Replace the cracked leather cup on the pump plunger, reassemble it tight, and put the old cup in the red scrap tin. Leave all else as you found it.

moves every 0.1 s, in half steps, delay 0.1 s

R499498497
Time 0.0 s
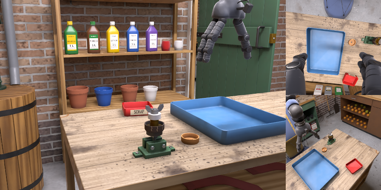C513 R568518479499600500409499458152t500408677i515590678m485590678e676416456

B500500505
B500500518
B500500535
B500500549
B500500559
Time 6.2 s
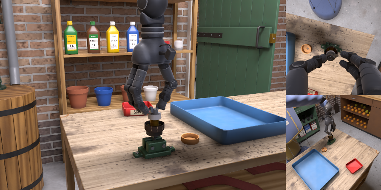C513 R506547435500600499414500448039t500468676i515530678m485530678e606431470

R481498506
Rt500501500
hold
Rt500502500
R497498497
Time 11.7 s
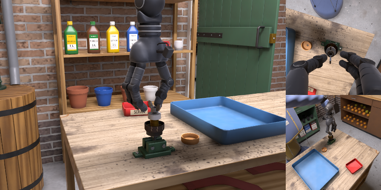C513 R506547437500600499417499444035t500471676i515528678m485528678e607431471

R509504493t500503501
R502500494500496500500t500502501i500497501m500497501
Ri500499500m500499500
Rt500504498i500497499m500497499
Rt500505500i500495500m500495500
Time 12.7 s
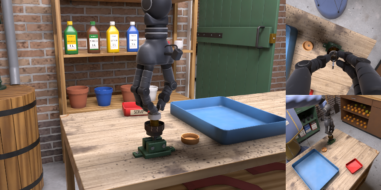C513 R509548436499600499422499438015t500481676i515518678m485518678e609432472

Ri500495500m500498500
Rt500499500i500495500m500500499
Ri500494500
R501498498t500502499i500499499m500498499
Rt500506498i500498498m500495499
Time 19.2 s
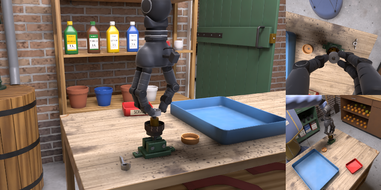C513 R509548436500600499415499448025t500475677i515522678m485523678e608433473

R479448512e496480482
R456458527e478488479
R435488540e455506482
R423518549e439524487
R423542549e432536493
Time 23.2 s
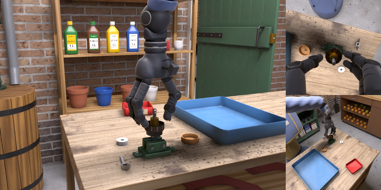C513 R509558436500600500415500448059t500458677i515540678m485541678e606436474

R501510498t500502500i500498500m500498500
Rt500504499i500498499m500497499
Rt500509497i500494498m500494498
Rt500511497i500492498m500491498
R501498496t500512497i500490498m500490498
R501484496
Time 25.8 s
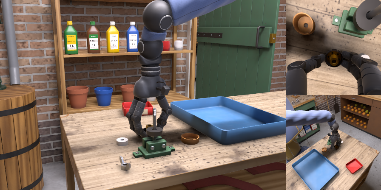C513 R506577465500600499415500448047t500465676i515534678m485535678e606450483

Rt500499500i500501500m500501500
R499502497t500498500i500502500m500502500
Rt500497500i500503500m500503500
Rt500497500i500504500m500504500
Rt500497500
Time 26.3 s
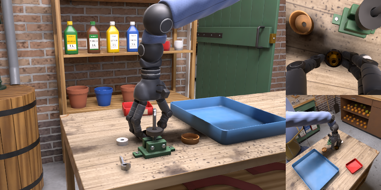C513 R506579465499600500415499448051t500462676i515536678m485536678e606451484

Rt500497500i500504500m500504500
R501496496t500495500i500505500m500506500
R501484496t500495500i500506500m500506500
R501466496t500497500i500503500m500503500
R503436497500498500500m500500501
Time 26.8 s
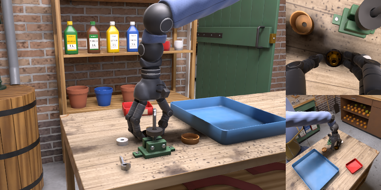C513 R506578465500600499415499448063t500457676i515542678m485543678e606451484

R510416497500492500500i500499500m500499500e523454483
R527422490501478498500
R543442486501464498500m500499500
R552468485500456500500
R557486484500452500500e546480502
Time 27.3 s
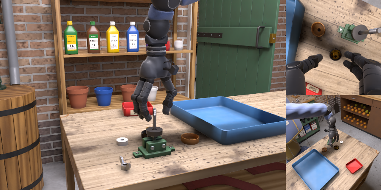C513 R512560463500600500424500435064t500456676i515542678m485542678e615439480

R555496483500452500500e542482502
R554496481501454498500e539486503
R555498482499454497500e541490504
R555500483498452499500e543492505
R553508483500454500500
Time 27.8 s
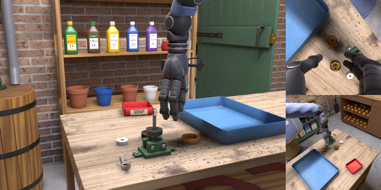C513 R527559459499600500461500408064t500456676i515542678m485542678e628434481

R550520484500458500500
R533536486499472497500
R513542494e494536523
R501528496500498500500e495542526
Re503532522
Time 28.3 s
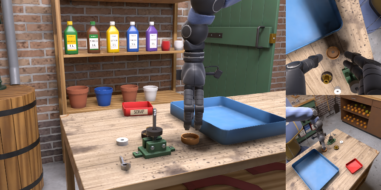C513 R537566456500600499491499400064t500456676i515542678m485542678e634436484

R501498496
hold
hold
hold
R500508500
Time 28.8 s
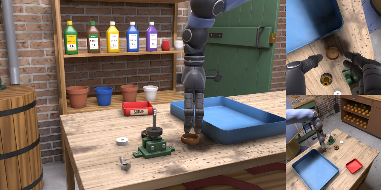C513 R537568456499600499491499400063t500456676i515542678m485542678e634440486

R499522502
R499536502
R500542500t500504500i500496500m500496500
R501534498t500512500i500488500m500488500
R501520498m500488500
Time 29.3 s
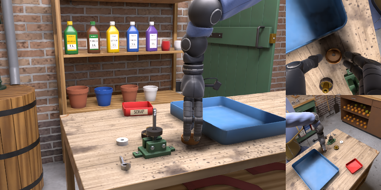C513 R537574457500600499491499400063t500456676i515542678m485542678e632445489

R501508496t500501500i500499500m500498500
Rt500503499i500499499m500499499
Rt500507498i500496499m500496498
Rt500508498i500495499
Rt500508498i500493499m500494499
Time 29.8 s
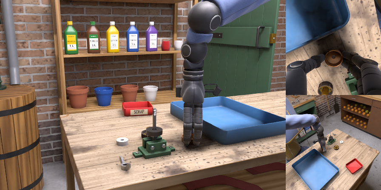C513 R537579457499600499491499400049t500464676i515535678m485535678e631447490

Rt500508499m500494499
R499496497
R499484497m500494499
R501466498
R501442498e518470485
R501420498e523460478
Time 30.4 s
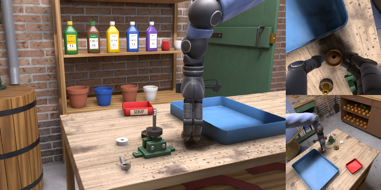C513 R537574457499600499491499400045t500465676i515533677m485533677e632445489

R499402497e528454476
R497398497501502498500e525454473
R485402488501514498500e508458471
R471412479501526498500e489464471
R459436471501536498500e470476477
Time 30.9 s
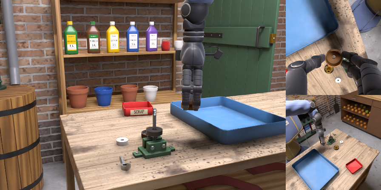C513 R535548455499600500484499401045t500466676i515533677m485533677e638432482

R453464464500542500500e455490484
R450486461500546500500e448502490
R450496461500546500500e444508491
R450500463500546500500e446510491
R450502461500546500500e445512493
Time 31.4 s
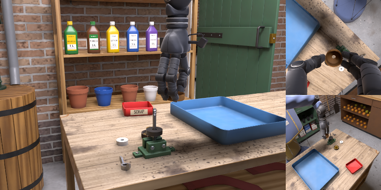C513 R522542446500600500445500416045t500466676i515533677m485533677e626429476

R450502461500546500500e445516493
R453502464500546500500e450516493
R462502469499538502500e460514494
R471500475499526502500
R486498486500514500500
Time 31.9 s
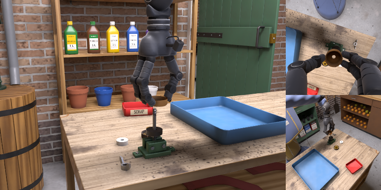C513 R510543438500600499417500445045t500466676i515533677m485533677e612431473

R496498494
R499498496499500502500
hold
R501498498
R499506497
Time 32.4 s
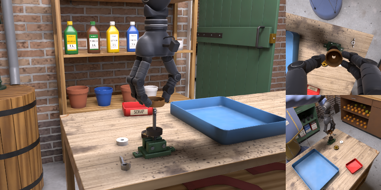C513 R509543437499600499415499448045t500466676i515533677m485533677e610432473

R499514496
R501518496
R501520498
R501534498
R501546496
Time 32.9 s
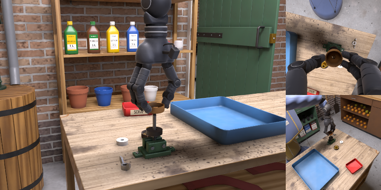C513 R509548437499600499415499448045t500466676i515533677m485533677e609434474

R499550496e483526511
R499544497
R501530496
R501516498502500501500t500506499i500495500m500496500
R501506498t500502500i500498500m500499500
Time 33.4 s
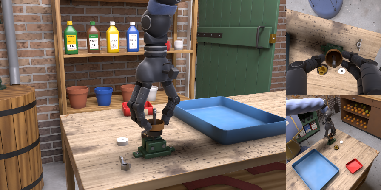C513 R509560437500600499415499448045t500466676i515533678m485533677e605441477

R501502496t500499500i500501500m500501500
Rt500498500i500502500m500502500
Rt500497500i500503500m500503500
Rt500496500i500504500m500504500
R499498497
Rt500497500
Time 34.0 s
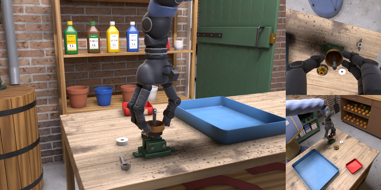C513 R509561436500600500415499448051t500462677i515536678m485536678e605441477

R499496497i500502500m500502500
R501486498
R501470498
R501448498
R501430498t500504500i500496500m500496500e517466483
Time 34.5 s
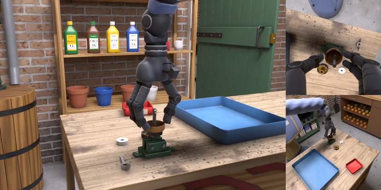C513 R509558437499600500415499448058t500459677i515540678m485540678e606440477

R499418497t500512500i500488500m500488500e519458477
R499420504t500512500i500488500e518462479
R497450537t500511500i500488500m500488500e517484495
R493486572t500503500i500498500m500498500e514506509
R492514588t500503500i500498500m500498500e508518518
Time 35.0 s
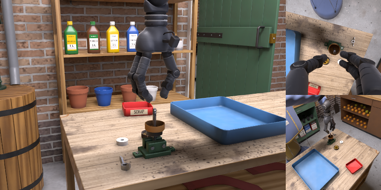C513 R509539440499600500415499448034t500471677i515528678m485528678e612431472

R492528587i500499500m500499500e505524521
R495542575t500505498i500495499m500496499e498530523
R496554558t500501500i500499500m500499500
R497564539t500504499i500497499m500497499
R499570521t500499500i500500501m500500501
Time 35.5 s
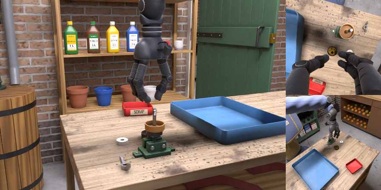C513 R507549462500600499415499448026t500476676i515524678m485524677e613437478

R499560508t500503499i500497499m500497499e487536519
R500544500t500498501i500500501m500500501e490524511
R501522496
R501508496
hold
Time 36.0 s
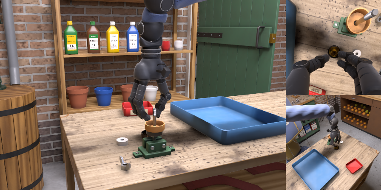C513 R506564465500600500415500448025t500476676i515523678m485524678e610445482

hold
hold
R501508498
R501520498
R501532498
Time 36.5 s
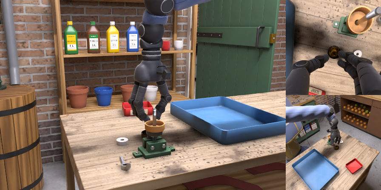C513 R506566465500600500415499448026t500475676i515523678m485524678e610446482

R499538497
R499534496
R499520496
R501506498
R501500498
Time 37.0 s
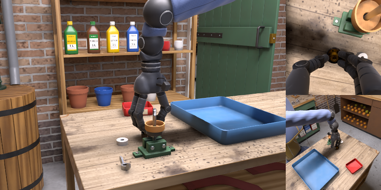C513 R506574465500600500415500448026t500475676i515523678m485524678e608451485

hold
Rt500504500i500495500m500495500
Rt500505500i500494500m500494500
Rt500505500i500494500m500494500
Rt500505500i500494499m500494499
Rt500505500i500494499m500494499
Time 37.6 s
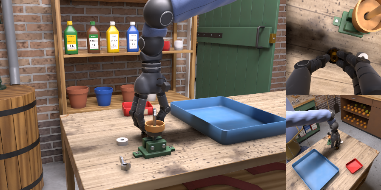C513 R506574465500600500415499448018t500479676i515519679m485520678e608451485

Rt500502499i500497499m500498499
Rt500505497i500495498m500496498
Rt500509496i500492497m500493497
Rt500511496i500492497m500492497
Ri500492497
hold
Ri500491497
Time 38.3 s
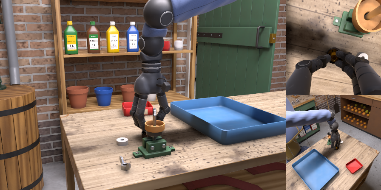C513 R506574465500600500415499448011t500482676i515516678m485516678e608451485

hold
R501494498
R501484498e499492496
R501468498e503482491
R499442496e508474488
R499420497e514466486
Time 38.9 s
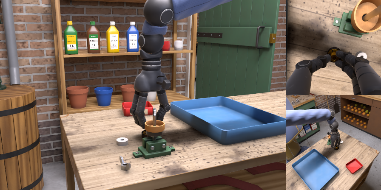C513 R506571466500600500415499448011t500482676i515516678m485516678e609449484

R501406498e516458480
R501400496e515454476
R501400479e510454472
R502410458e506456470
R505438434e499468474
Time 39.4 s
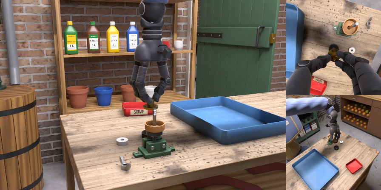C513 R507547464499600500415499448011t500482676i515516678m485516678e614436478

R508464413e492480480
R508488405e486492486
R509500410e484498492
R507504432e484502497
R504500459e490504499
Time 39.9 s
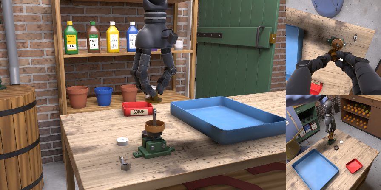C513 R509538442499600500415500448011t500482676i515516678m485516678e612430472

R501498479e495504502
Re497504503
hold
hold
R499506497
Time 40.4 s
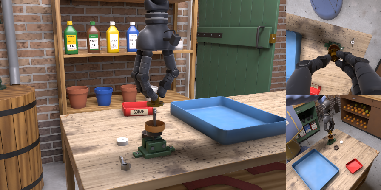C513 R509539437499600500415499448011t500482676i515516678m485516678e611430472

R499514497
R499518497
R499520496
R499530496
R501542496e489524513
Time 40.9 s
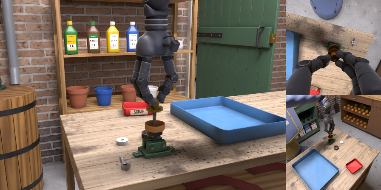C513 R509543437500600500415499448011t500482676i515516678m485516678e610432473

R501546498e487526512
R501542498e489526513
R501530498
R501516496t500507497i500493497m500495498
R501506496t500502499i500498499m500498499
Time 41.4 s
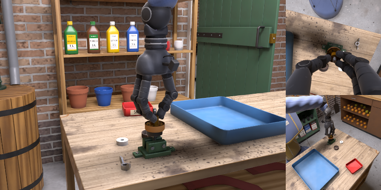C513 R509555437500600500415500448011t500482676i515516678m485516678e607438476

R499502497t500499500i500501500m500501500
Rt500498500i500502500m500502500
Rt500497500i500503500m500504500
Rt500496500i500504500m500505500
Rt500495500i500507500m500506500
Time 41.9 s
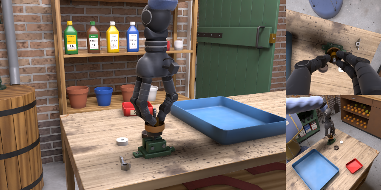C513 R509556437500600500415499448017t500479676i515519678m485518678e606439476

Ri500505500
R501496496t500496500i500506500m500504500
R501486496t500494500i500509499m500506500
R501472498i500506500
R501448498i500503500
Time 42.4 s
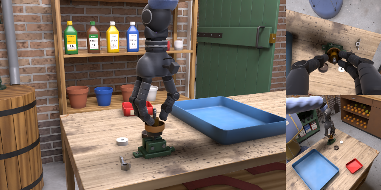C513 R509555437500600500415499448031t500472676i515527678m485526678e607438476

R498432499t500498500m500502500e515468482
R485430507e504466476
R466444518e489478477
R444478531e464498481
R430510543e445518487
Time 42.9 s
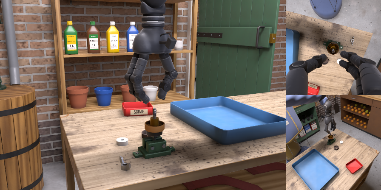C513 R505540439499600500415499448039t500469676i515530678m485530678e608431471

R426532546e439530491
R434542542e443534494
R449554531e451540501
R463562521e459544509
R481572510e471546515
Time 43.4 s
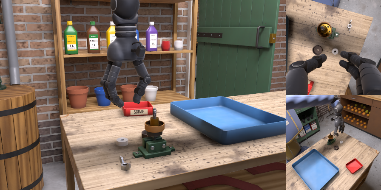C513 R487549451500600499415500448039t500468676i515530678m485530678e594437468

R492572504
R498562499
R499546497
R499524496
R501508496
